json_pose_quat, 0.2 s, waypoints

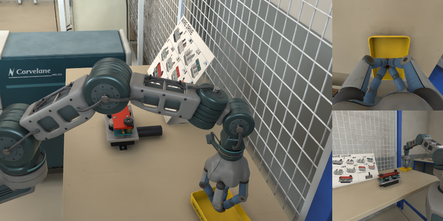R 539 -437 62, 0 0 -100, 56 -83 0, 12, tips 0 -14 157, 15 0 157, 0 16 157, -16 0 157. Base. Camera 24 -908 773, 48 69 -54, 84 -54 6
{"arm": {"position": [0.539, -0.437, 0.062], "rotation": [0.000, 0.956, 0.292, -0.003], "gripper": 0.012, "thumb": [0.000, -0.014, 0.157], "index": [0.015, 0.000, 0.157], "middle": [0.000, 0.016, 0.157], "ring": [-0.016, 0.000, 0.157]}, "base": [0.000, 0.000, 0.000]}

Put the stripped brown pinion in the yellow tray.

{"arm": {"position": [0.539, -0.438, 0.045], "rotation": [0.001, 0.956, 0.292, -0.002], "gripper": 0.000, "thumb": [0.000, -0.008, 0.154], "index": [0.004, 0.000, 0.152], "middle": [0.000, 0.006, 0.152], "ring": [-0.005, 0.000, 0.151]}}
